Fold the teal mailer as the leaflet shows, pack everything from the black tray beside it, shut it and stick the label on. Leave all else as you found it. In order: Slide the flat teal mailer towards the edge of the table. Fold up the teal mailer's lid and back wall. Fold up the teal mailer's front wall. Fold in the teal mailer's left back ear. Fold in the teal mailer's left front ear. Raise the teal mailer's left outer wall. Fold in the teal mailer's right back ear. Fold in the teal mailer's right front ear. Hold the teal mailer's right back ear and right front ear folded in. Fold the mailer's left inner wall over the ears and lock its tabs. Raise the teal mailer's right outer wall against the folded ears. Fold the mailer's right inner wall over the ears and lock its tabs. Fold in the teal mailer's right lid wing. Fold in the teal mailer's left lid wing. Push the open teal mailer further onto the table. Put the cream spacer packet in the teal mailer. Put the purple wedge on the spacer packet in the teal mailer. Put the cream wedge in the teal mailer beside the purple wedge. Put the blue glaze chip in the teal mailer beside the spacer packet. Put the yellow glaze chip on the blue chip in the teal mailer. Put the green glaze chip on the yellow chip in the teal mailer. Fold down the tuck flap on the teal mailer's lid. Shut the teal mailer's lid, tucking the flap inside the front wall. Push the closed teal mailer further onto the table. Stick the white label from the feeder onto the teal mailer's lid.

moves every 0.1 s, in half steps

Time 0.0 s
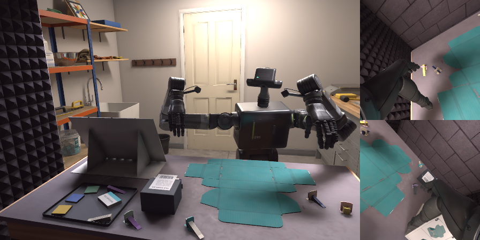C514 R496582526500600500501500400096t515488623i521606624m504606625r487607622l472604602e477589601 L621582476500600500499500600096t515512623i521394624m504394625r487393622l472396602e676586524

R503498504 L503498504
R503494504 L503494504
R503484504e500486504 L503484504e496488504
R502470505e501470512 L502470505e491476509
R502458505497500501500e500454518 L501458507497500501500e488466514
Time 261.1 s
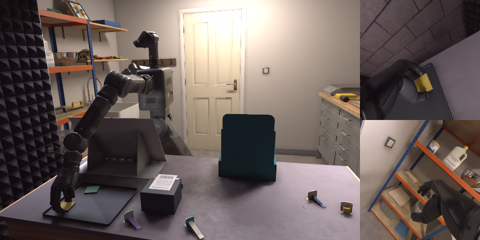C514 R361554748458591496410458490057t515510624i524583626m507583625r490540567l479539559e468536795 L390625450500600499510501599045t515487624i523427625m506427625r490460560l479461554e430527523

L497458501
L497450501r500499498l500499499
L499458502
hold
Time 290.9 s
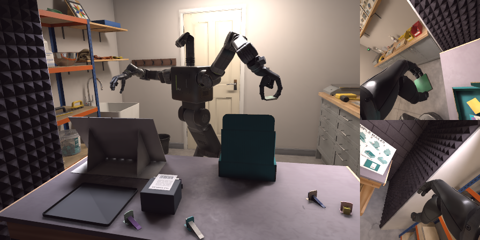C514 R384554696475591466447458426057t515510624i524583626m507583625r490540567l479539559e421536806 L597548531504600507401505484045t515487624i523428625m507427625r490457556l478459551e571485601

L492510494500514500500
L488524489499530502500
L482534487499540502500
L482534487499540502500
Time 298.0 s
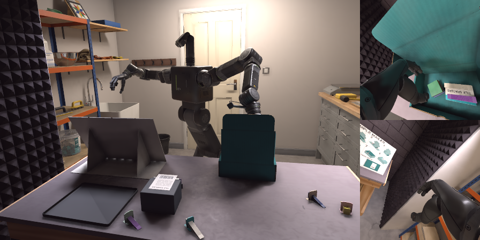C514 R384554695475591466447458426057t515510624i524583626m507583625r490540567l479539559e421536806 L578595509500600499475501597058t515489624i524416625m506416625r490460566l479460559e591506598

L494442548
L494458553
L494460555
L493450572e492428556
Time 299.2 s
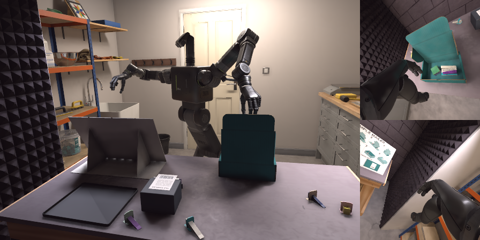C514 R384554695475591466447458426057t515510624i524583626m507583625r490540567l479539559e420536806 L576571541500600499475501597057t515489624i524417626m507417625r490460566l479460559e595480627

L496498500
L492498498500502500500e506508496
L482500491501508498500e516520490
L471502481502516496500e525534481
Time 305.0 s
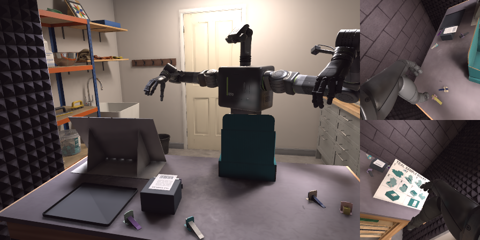C514 R462554603479591464455458422096t515488623i521606624m504606626r487607622l472604602e488536717 L615542456500600500580500560057t515489624i524417626m507417625r490460566l479460559e675540516

B498542505
B499537505
B499531504
B499526503
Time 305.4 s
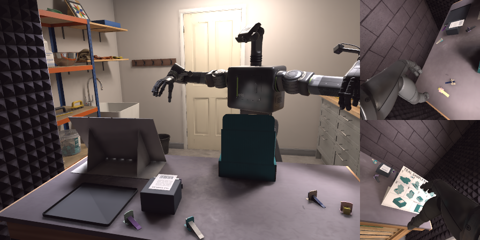C514 R475554588479591463456458421096t515488623i521606624m504606626r487607622l472604602e499536704 L631542444500600500579500561057t515489624i524417626m507417625r490460566l479460559e688540506

B499519502
B500512502
B500505501
hold
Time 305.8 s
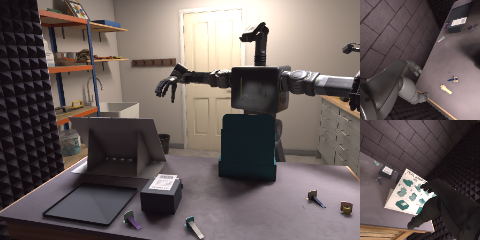C514 R479554585479591463456458421096t515488623i521606624m504606626r487607622l472604602e503536700 L635542441500600500579500561057t515489624i524417626m507417625r490460566l479460559e693540502

hold
hold
hold
hold
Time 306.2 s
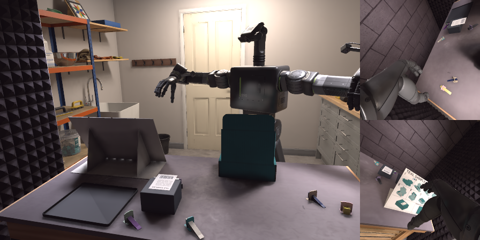C514 R478554585479591463456458421096t515488623i521606624m504606626r487607622l472604602e502536700 L634542442500600500579500561057t515489624i524417626m507417625r490460566l479460559e693540502

hold
hold
hold
R528498467503498499500t500503501i500499501m500498500r500498500l500499501 L481526515506514501500
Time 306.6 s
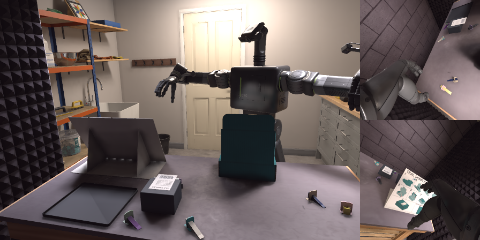C514 R479554585479591463456458421096t515488623i521606624m504606626r487606622l472604602e502536700 L634542442500600500579500561057t515489624i524417626m507417625r490460566l479460559e693540502

R559496431504494497500t500508501i500493501m500493500r500493500l501495503 L464556527514528503500
R581496406504492497500t500513501i500488501m500488500r500488500l501492504 L451580531521536504500
R580496404505494498500t500512500i500490500m500489500r500488500l501492504 L448586532521536504500
R579496405504494500500t500511500i500494499m500488500r500488500l500492504e442524357 L446586536521536504500
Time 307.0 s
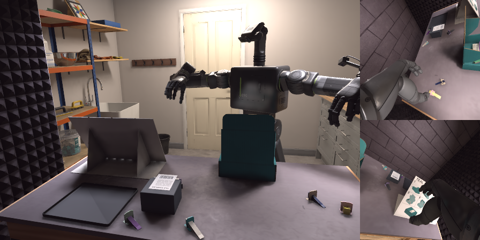C514 R492554570482592465458461418079t515500624i521593626m504595625r488595622l472597606e490544680 L627556448499599511590496543057t515489624i524417626m507417625r490460566l479460559e693543502

R580494408504494500500t500512500i500493499m500488500r500488500l500492503 L447586538521536504500
R580494413503494499500t500514500i500489500m500488500r500488500l500490502 L446586540521536504500
R580494413504494497500t500513500i500489500m500488500r500488500l500488501 L448586541518536505500
R580494413504492497500t500511500i500488500m500488500r500488500l500488500 L446584540518536505500
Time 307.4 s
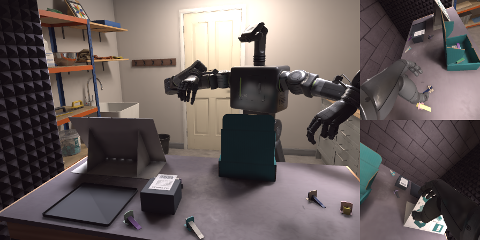C514 R510553550485593467462464415049t515517624i521581626m504579626r488578622l472582609e483546651 L615575457502597525599494516057t515489624i524417626m507417625r490460566l479460559e687551500

R580494413504492497500t500509500i500488500m500488500r500489500l500489500 L446584540519536503500
R580494413503494499500t500507500i500489500m500495500r500495500l500496500e519484364 L445584542521536504500
R580494413503494499500t500502500i500494500m500495500r500496500l500495500 L448582541521536504500
R580494413503494499500t500498500i500499500m500499500 L448580541519536503500
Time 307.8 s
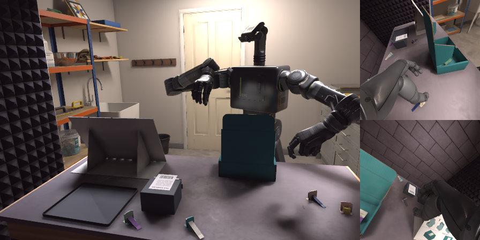C514 R524552534487594469465466413031t515524624i521570626m504571626r488571622l472575609e486544623 L606590463507593536600496493057t515489624i524417626m507417625r490460566l479460559e677562497

R581496415504494497500t501508498i500495499m500495499 L455572536516534504500
R581494415504494497500t500502500i500499500m500499500 L470544525510522503500
R582494414503494499500t501507499i500495499m500498499l500499500e559478396
R579492414503494499500t500498501i500502500m500501500e564478404 L500498504500502500500
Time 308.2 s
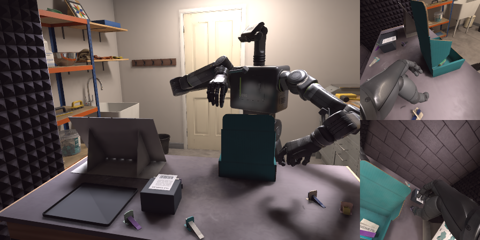C514 R540552516490595472468470410025t515527624i521567625m504568625r488569622l472572609e496541601 L600600468511590542597498477057t515489624i524417626m507417625r490460566l479460559e668568496

R581492415503494499500e570480410
R582492414504492497500e574480416 Le498498499
R581494411503492499500e578464425
R578494412504492497500t500499500e576440438
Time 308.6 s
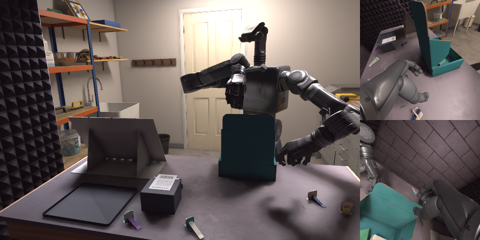C514 R558551496492596475473474407028t515526624i521569625m504568625r488569622l472571609e510536585 L600600468512590542597498477057t515489624i524417626m507417625r490460566l479460559e668568496

R573494418501494498500e574426450
R548494450499496497500e551448470
R518494482
R499496502
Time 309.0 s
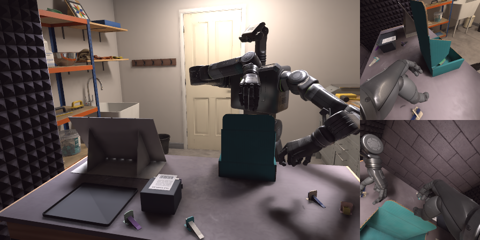C514 R567551487493597476475475407029t515525624i521569625m504568625r488569622l472571609e520526578 L600600468512590542597498477057t515489624i524417626m507417625r490460566l479460559e668568496

hold
hold
R501498503500500500500
hold
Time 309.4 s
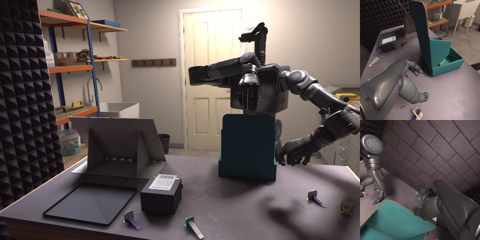C514 R566551487494597476475475407029t515525624i521569625m504568625r488569622l472571609e520526578 L600600468512590542597498477057t515489624i524417626m507417625r490460566l479460559e668568496

L504498504
hold
hold
hold
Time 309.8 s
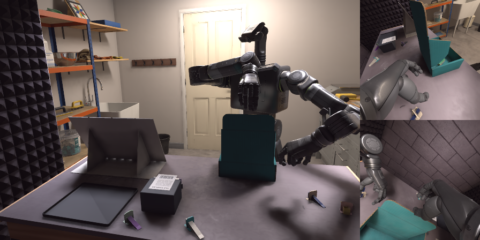C514 R566551487493597476475475407029t515525624i521569625m504568625r488569622l472571609e520526578 L600600468512590542597498477057t515489624i524417626m507417625r490460566l479460559e668568496

hold
hold
R500512504t500502500r500499500l500499500e499494502 L471508512
R501526507502500501500t501510498i500496499m500498499e502486501 L443520525
R498534508503502499500t500503500i500499500m499500500e501482503 L423526533
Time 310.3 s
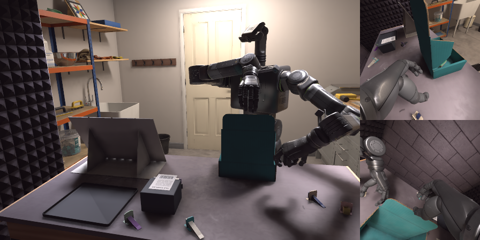C514 R566553487493597476475475407026t515528624i521568625m504568625r488568622l472571609e520524579 L595602470512590542597498477057t515489624i524417626m507417625r490460566l479460559e665570496

R498534508t500509498i500496500m500497500e501484503 L423526533
R500538509503500499500t499492502i500501501m500500501e500498500 L423526533500502500500
R500544509504500500500t498485503e498512499 L429526529
R500540504t498476506e503516495 L452518520
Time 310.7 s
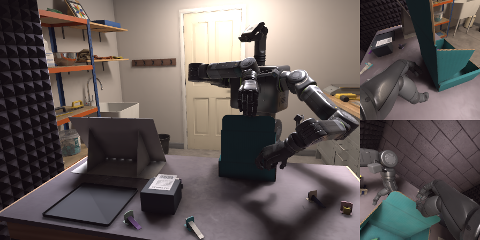C514 R566557488494597476474475407005t517547617i521567625m504567625r488568622l472570609e519522580 L581607476513590542597498476057t515489624i524417626m507417625r490460566l479460559e655574496

R500534504t497469508 L479506507
Rt496462510
Rt496457510
Rt496453509
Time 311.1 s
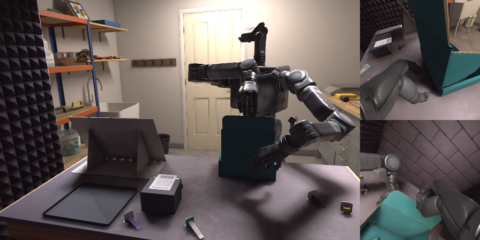C514 R566558488494597476473475407007t517545618i521567626m504567625r488568622l472570609e519522580 L578608477512590542597498476057t515489624i524417626m507417625r490460566l479460559e653575496

Rt496452507
Rt499490500
R501500507t500505501 L499496506
R500502509t501513501
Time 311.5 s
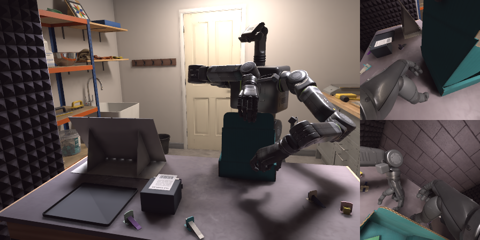C514 R566562488494597478474477406047t514506626i521568626m504567625r488568622l472570609e519524580 L578609477512590542597498476057t515489624i524417626m507417625r490460566l479460559e654575496

R499504506t501514500 L499496506
Rt501513499
R501500503t500512498
Rt500509498 L499498502
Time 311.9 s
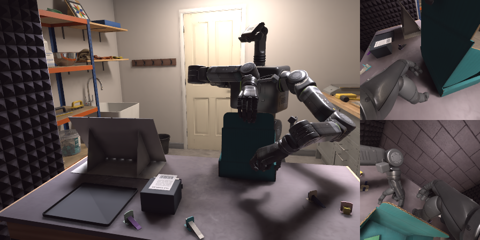C514 R566563489494597478474477406032t515520626i521568626m504567625r488568622l472570609e519524580 L578608477512590542597498476057t515489624i524417626m507417625r490460566l479460559e654575496

Rt500507498
R500498504i500498500m500498500r500498500l500498500 L500498504
Rt500504500i500494500m500495500r500495500l500495500 L495514520
Rt500502501m500495500r500495500l500495500 L489532539
